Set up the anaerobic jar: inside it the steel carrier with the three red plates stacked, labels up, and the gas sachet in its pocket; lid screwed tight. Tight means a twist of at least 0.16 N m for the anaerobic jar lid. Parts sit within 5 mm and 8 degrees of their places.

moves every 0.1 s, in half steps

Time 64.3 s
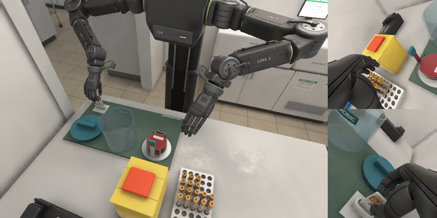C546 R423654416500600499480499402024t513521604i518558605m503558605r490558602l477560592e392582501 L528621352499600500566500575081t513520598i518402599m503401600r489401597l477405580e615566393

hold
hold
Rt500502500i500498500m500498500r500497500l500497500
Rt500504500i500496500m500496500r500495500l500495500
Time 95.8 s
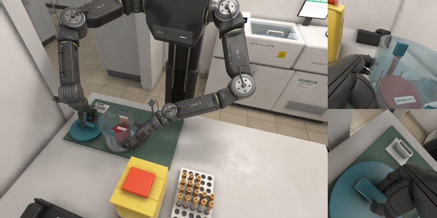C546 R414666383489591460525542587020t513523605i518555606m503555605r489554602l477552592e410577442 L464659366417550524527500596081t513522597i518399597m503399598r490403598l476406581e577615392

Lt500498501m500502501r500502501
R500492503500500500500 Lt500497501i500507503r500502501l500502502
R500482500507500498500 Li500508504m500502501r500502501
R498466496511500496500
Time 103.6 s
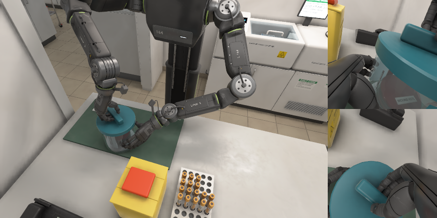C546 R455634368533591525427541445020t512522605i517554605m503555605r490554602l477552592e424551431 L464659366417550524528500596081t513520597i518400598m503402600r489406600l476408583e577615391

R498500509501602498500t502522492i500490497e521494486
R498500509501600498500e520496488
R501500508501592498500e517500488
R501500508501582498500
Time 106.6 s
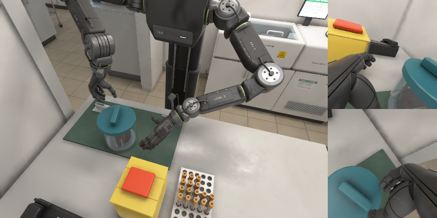C546 R449616377542591499409542503043t512511605i517567605m504567606r489567602l477569592e420537440 L485644360417550524528500596081t513532589i518390589m503390591r489389588l474395570e597600389

R466464555501476498500 L518474497
R477476538501484498500
hold
R497494507502496501500
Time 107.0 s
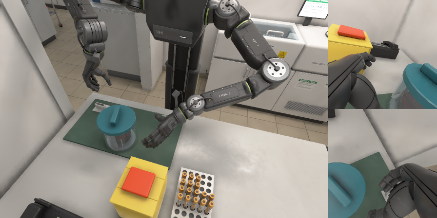C546 R444611385542590504410543492043t512511605i517567605m504566606r489567602l477569592e414534449 L487641360417550524528500596081t513532589i518390589m503390591r489389588l474395570e599597389

hold
hold
hold
hold
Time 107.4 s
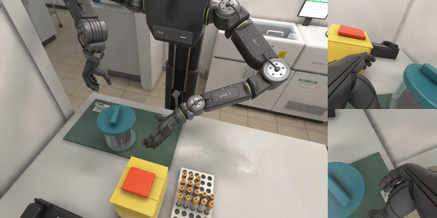C546 R444611385542591505410542492043t512511605i517567605m504566606r489567602l477569592e415534448 L487641360417550524528500596081t513532589i518390589m503390591r489389588l474395570e599597389

hold
hold
hold
hold
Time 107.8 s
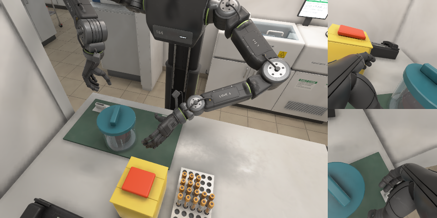C546 R444611385542591505410542492043t512511605i517567605m504567606r489567602l477569592e415534448 L487641360417550524528500596081t513532589i518390589m503390591r489389588l474395570e599597389

hold
hold
hold
hold
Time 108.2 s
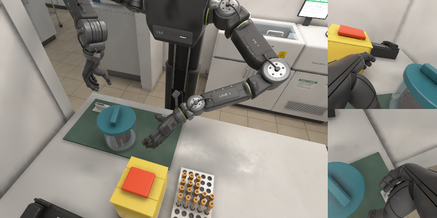C546 R444611385542591505410542492043t512511605i517567605m504566606r489567602l477569592e415534448 L487641360417550524528500596081t513532589i518390589m503390591r489389588l474395570e599597389

done
